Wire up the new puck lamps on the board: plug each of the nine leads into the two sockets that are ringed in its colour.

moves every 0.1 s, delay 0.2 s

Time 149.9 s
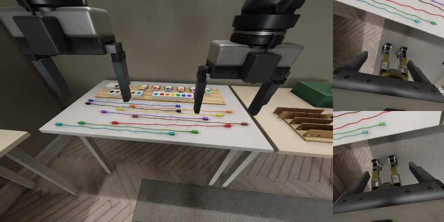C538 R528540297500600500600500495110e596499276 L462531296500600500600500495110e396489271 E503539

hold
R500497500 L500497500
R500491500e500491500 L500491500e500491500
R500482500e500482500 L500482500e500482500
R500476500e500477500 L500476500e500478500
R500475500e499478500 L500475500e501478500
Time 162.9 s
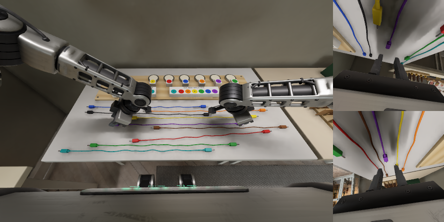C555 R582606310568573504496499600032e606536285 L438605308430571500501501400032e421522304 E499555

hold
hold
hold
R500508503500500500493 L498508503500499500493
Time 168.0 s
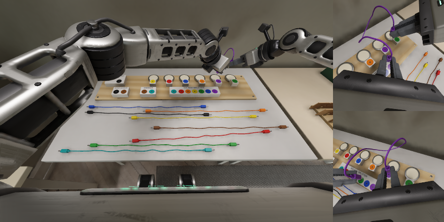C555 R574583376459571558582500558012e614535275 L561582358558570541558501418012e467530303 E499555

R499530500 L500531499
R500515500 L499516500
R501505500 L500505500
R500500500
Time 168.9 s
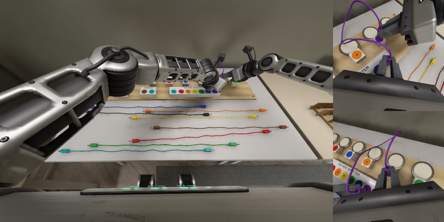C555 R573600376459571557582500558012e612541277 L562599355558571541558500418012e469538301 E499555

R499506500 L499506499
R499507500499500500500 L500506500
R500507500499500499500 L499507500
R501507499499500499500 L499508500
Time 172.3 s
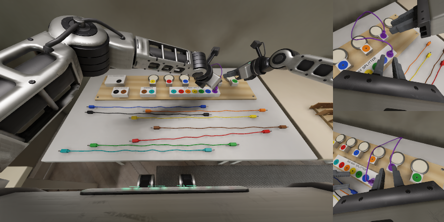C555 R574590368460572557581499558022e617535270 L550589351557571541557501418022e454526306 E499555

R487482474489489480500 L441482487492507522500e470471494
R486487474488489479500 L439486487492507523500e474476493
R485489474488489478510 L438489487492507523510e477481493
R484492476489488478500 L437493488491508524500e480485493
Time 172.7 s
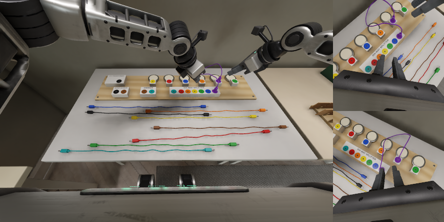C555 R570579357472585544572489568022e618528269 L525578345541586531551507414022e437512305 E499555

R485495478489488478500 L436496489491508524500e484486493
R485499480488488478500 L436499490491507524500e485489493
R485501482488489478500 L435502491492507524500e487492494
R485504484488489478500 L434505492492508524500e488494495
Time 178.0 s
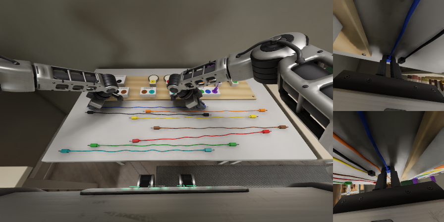C555 R545616336571571500500500600012e558536308 L400616336429571501499500400012e398534294 E499555

R498456504502502502500 L517455504501498498500
R498451506503504505500 L526450506502497495500
R500450509506507509500e521467495 L534450508504495490500
R502453511508511513500e525468492 L539453510505492486500e506477502
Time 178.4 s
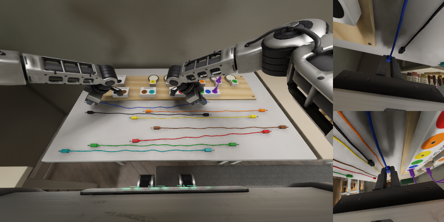C555 R544601337569572500501498600012e563525308 L406601337431572500501501400012e397526293 E499555

R504457513508513516500 L544456513505490483500e510479504
R506460515507514517500 L548459515504489481500e514484507
R507464517507515517500 L551464517504488480500e517490509
R507468519507516517500 L554468518504487480500e522491511
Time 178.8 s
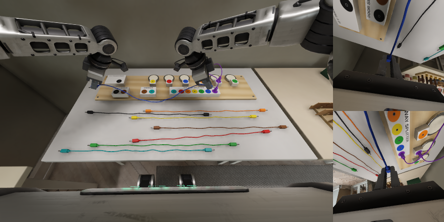C555 R545581342552585499519489598012e575513303 L423580342449586499514507401012e401516295 E499555

R508473520508517517500 L556472519504486480500e525493512
R509476521510518518500 L558476521506486481500e527494512
R508480521511518517500 L557482521508486481500
R507484520513517516500 L556485521510487482500
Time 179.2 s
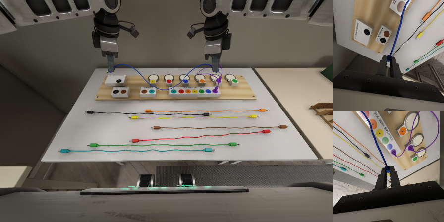C555 R548567350528596500546487588012e585510298 L447566350477597497536505407012e412513300 E499555

R507488520515516515500 L553489520512487482500
R507491519517515515500 L551492518514487483500
R507495517518514515500 L549494518515488483500e507502503
R507497516518514515500 L548496517515489483500e505504502
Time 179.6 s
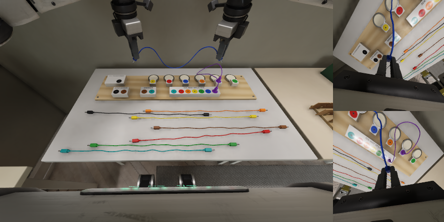C555 R551561358508599513567485572012e591510294 L469561358501600508553506415012e418514302 E499555

R506498516518514515500 L547499517516490484500e507505503
R506500516518513515500 L547501517516490484500
R506503517518513515500 L548503517516490483500
R506506517517513516500 L550507517515490482500
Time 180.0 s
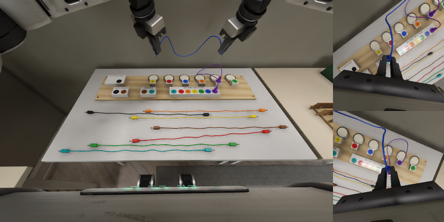C555 R554559366491590543586486548012e605515285 L493559366524591534570508429012e423516304 E499555

R506515517514511514500 L551516518512492484500
R505526514511509511500e507515494 L548527517509494488500
R501539500507505507500 L532539511505496493500
R496544480503502503500e505511494 L516545504503498497500e514524501
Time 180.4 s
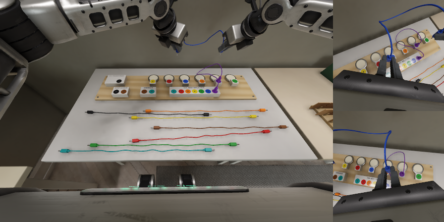C555 R557564374483574565595497530012e610522280 L515563374538575554581502441012e434525307 E499555

R491534460e513514482 L510536501e510518499
R488522450e516514479 L510525500e513513500
R493532463 L508532499e511516499
R496545484 L503546500e510523498
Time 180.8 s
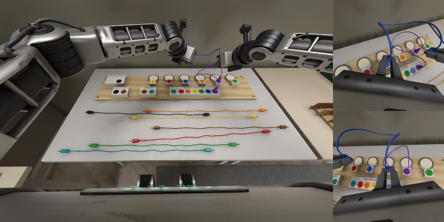C555 R555580362482570569596500526012e616528273 L523579376540571558582500443012e440533307 E499555

R498544496 L500544501
R500531499 L500531500
R501516499 L500516499
hold
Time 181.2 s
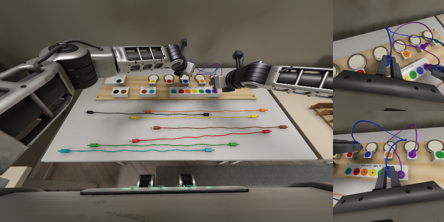C555 R553595355481571568596500526012e615534273 L525595376540571558582500443012e443540306 E499555

hold
hold
hold
R499502500 L499502500
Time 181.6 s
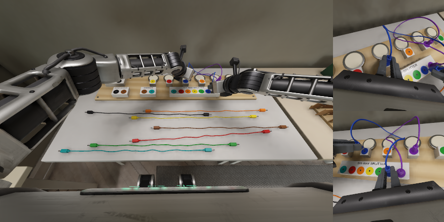C555 R553599355482571568596500526012e615536273 L525599376540571558582500443012e444543306 E499555

R499505500499500500500 L498505500499500500500
R499507500 L499507500
R500507500499500500500 L500507500
R501507500 L500507500500500501500
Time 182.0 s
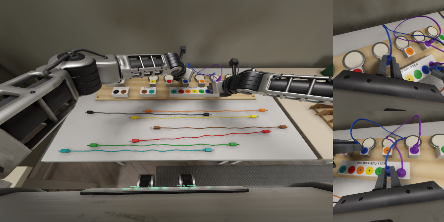C555 R553600355482571568596500526012e614536274 L524600376540571558582500443012e444543306 E499555

R501507499499500500500 L499507499499500501500
R501510497 L497510498
R502513496498500499500 L496514497498500501500
R502511496 L496513497
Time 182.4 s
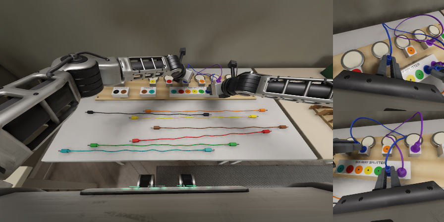C555 R553603356481571568596500527012e614537274 L525602376540571558582500443012e445545305 E499555

hold
R502509496
hold
R502510496 L496511497
R502514497496501499500 L497516498496499503500
R501519497495501499500 L497520498
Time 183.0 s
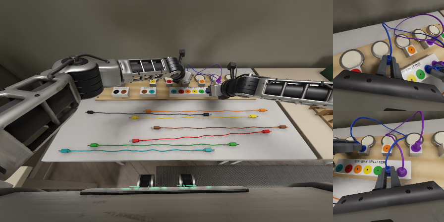C555 R553604356481570569596500527012e614539275 L525603376541570558582500443012e444546305 E499555

R501518497 L497521498496500503500
R501518497 L497519498496500503500
R501518497495500499500
hold
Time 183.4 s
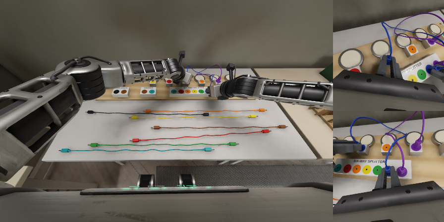C554 R553605356482570569596500526012e614540276 L525604377541570558582500443012e445547306 E499555

hold
R501509498497500500500 L498509499497499502500
R500501499499500500510 L499501499499499501510
R500499499 L499499500e499495501
L499499500499500500500e501495501
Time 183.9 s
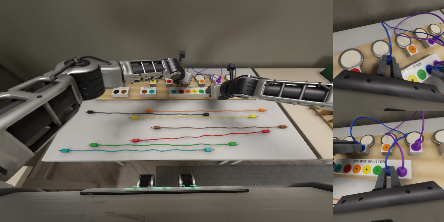C555 R553605355482571568597500526022e614539274 L525604375541570559582500443012e444546305 E499555

hold
L500500499
R501500499 L500499499
R501496498 L498496498
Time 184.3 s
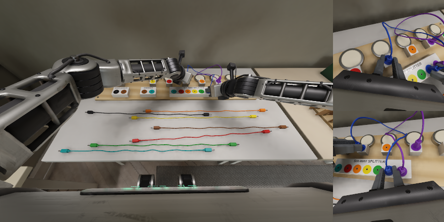C555 R553605355482571568596500526022e614539274 L524604375541571558582500443022e444546305 E499555

R503485494 L495484494
R505472490e510483488 L491472489500500501500
R510462485497497496500 L485463481498502505500
R513459483494493491500 L480460475495505509500
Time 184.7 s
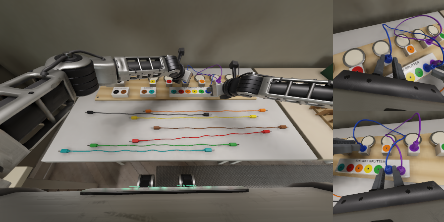C555 R554598352482571568596500526022e616535271 L522597373540571558582500443022e439542306 E499555

R514465485490490487500 L480465475492508514500e485462502
R514474488487487483500 L481475477490510518500
R514481490486486482500 L481482477489510520500
R514484490486486482510 L480485476489510520510
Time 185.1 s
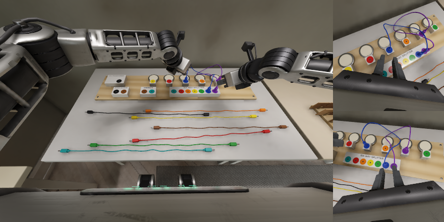C555 R560582346487582556591487540022e619526267 L514582363531583547575509434022e432527307 E499555

R515487490486486482500 L480487475489511520500
R516490491486486481500 L479490475489511520500
R518493490486486481500 L478493474489510520500
R518495489486486482500e492488511 L476496474489510520500
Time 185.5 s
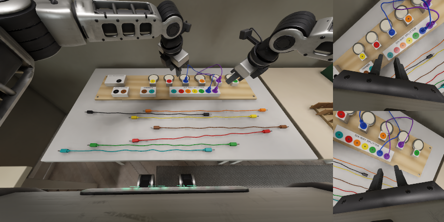C555 R566577342499592538577476560032e617521270 L506576353513594532562518423032e433520306 E499555

R519497488486486482500e492488510 L475498475489510520500
R520500488487486481500 L474501475489510520500
R521504488487486481500 L473504476489510520500
R522507487486487482500 L473506477489510520500
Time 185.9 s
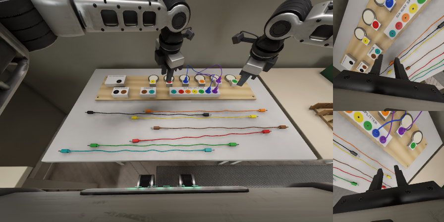C555 R575575336523596518551472582032e613516275 L494575341484598515541520411032e436514306 E499555

R523510486486487482500 L472510477489510520500e507499500
R523513486487486482500 L471514478489510520500e507499500
R524517485487486482500 L471517480490510520500e510498500
R524520484487486481500 L470520482490510519500e509499500
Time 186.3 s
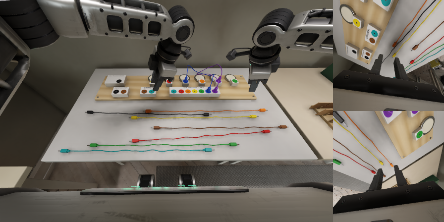C555 R585579330546589506525480595032e611516278 L481579331457590504521514403032e438514306 E499555

R525525484487487482500 L468525482490510519500
R526529484488488484500 L466530481490509518500
R526536485491492489500 L468536482493506512500
R523540487496496494500 L472539485497503506500
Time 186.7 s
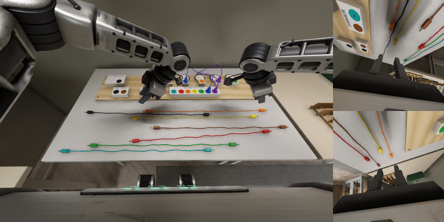C555 R595589324565576502505494600032e610518280 L469589324436576500505504400032e441515306 E499555

R515536492 L482536490
R507527496e501516500 L492528495e501515501
R502515499e502511499 L497515499
L500505500
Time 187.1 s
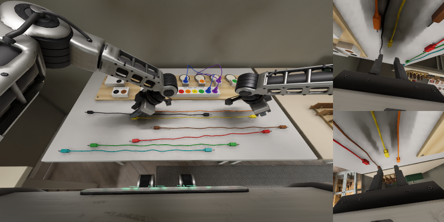C555 R603604320571570501498500600032e610525280 L459604318429570500500500400032e439524307 E499555

hold
hold
R499506502500500500493 L499506502500499500493
R498513504 L499512504500498500500
R498516504 L499516503
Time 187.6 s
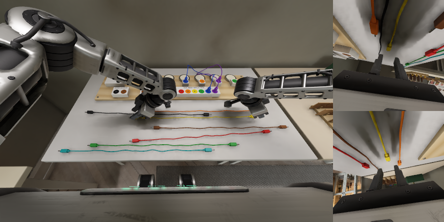C555 R603607320571571501499500600029e610529281 L458607318429571500501500400031e439527307 E499555

R499515502 L500515501
R500511500 L500511500
R500507500500499500492 L500507500500500500492
R500505500 L500505500
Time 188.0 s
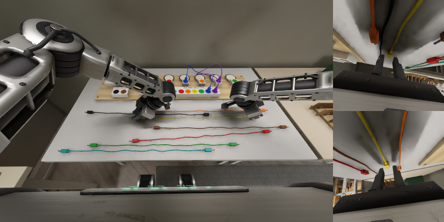C555 R602613321571571501499500600025e608532283 L458613319429571498502500400025e441531307 E499555

R500505500 L500505500
hold
hold
R499501500500500501483 L500501500500500500483
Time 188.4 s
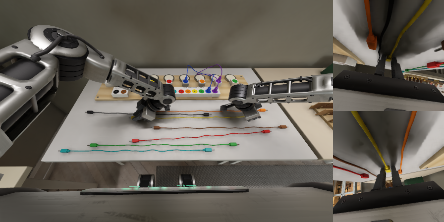C555 R603615321571570502498500600017e608533283 L458615319429571498502500400017e441533307 E499555

hold
hold
hold
R497485501 L502485501
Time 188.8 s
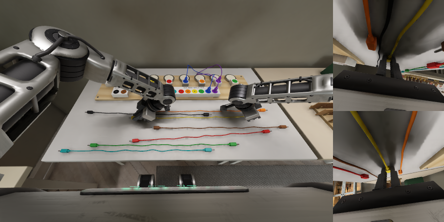C555 R603615321571571502498500600012e608533283 L458615319429570498503500400012e441533307 E499555

R493468502500501501500e503492497 L504467503500499499500e495476501
R488453505502503504500e509482491 L506452506502497495500e488464499
R483446508503505508500e507477491 L508446509504496491500e482462497
R477445513504508514500 L509445514505493486500e475464494
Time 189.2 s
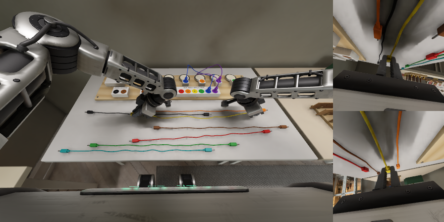C555 R599603322569573501500498600012e610528281 L460603320432573498504501400012e438524307 E499555

R472448518505511519500 L509447518505489482500e469467490
R469450522505513522500 L508450522505487479500
R466453525504514522500 L509453526505486478500
R462459530504514522500 L509460531505486478500
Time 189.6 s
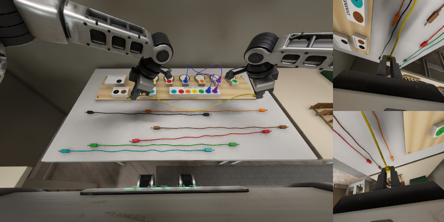C555 R588580329547588498516493598012e611519279 L464579328453588496520506402012e426510303 E499555

R459466533505515522500 L510466534506486478500
R459474535508515522500e484491515 L510473536508485479500
R460480535510515521500 L510480536510485480500
R461485535512515520500 L511487536513486481500e488501496
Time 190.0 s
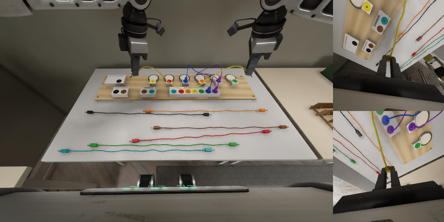C555 R570564343515599499540495592012e604514285 L468564342486599498543504410012e418507300 E499555

R463491534514514519500 L510491535515487482500e486501495
R465495532516513519500 L509494533516487482500
R466498531517513518500 L509498531517488482500
R467502531517512518500 L509501531518488482500
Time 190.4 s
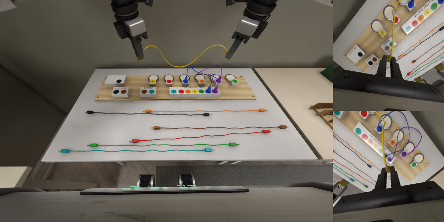C555 R554559358487597519560493579012e601516289 L472559357512598518562507422012e413508299 E499555

R467506530517511519500 L509505531518489482500
R468515529517511520500 L509514531517489481500
R471525524515511519500 L508524527515490481500e487523497
R483539506511508515500e510523494 L504538516511493485500e488527497
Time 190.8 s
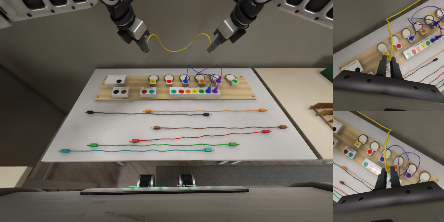C555 R539562372467583545576494565012e601522290 L476562371532583546577506436012e406516297 E499555

R495547484507505510500 L501546505507495490500e492526498
R500538460504502505500 L500537500e496521499
R500526448 L500524499501500499500e500514501
R500532461500500500500e513503484 L499531499e503515502
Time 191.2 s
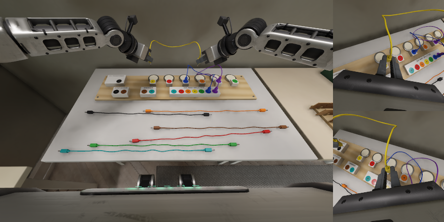C555 R535578366459571558582500558012e608531283 L477578375540571558582500443012e402526296 E499555

R500547481e503518493 L500547500500500500500e505522503
R500545495 L500545501e506522502
R501533498 L500532500
R500516499 L500516499
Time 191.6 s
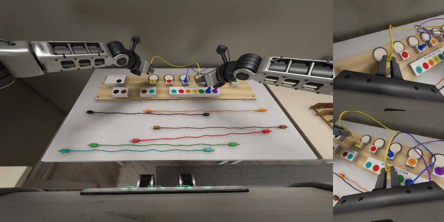C555 R535595355459571558582500558012e611538278 L477595375541571558582500443012e404534297 E499555

hold
R500500500
hold
hold
hold
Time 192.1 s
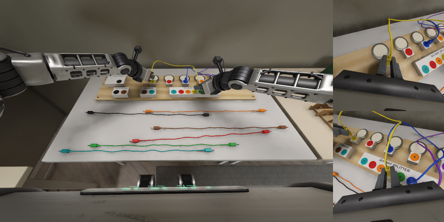C555 R535599355459571558582500558012e610540279 L477599375541571558582500443012e405537297 E499555

R500503500 L499503500
R500505500499500499500 L498506500499500501500
R500506500 L498507500
R500506500 L499506500
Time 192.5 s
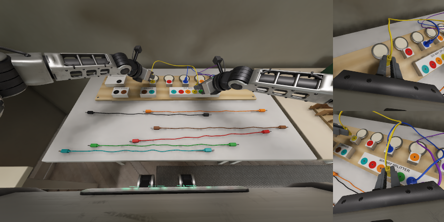C555 R535600355459571558582500558012e610541279 L477600375540571558582500443012e405537297 E499555

R500507500 L500507499
R501507500499500500500 L499508499499500500500
R502511498498500499500 L498512498498500501500
R503513496 L497514496
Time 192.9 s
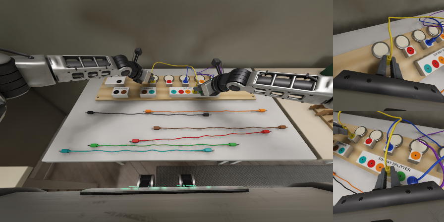C555 R535603355459571557582500558012e609542280 L477602375540571558582500443012e405539297 E499555

R503513496 L496513496497499502500
hold
hold
R503515497496501497500 L497516497
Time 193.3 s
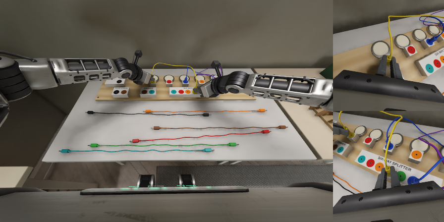C555 R535604355459570558581500558012e610543279 L477603376541570558582500443012e405540297 E499555

R502519497 L498521498
R502521498 L498522498496500503500
R502521498495500498500 L498520498
hold
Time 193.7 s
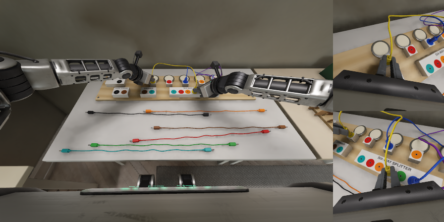C554 R535605356460570559582499558012e609544280 L477605376541570558582500443012e406541298 E499555

hold
R502508498497500499500 L498509498498500502500
R501501499499500500510 L499501499499500501510
R501499499499501500509 L499499499
